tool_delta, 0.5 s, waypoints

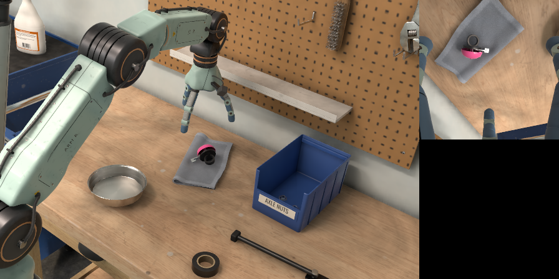R 36 727 1266, 0 100 -1, -100 0 -1, 142, tips 0 -82 147, 71 41 146, -71 41 146. Camera 1786, 4 53 84, 100 -8 0

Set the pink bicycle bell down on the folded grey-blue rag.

done
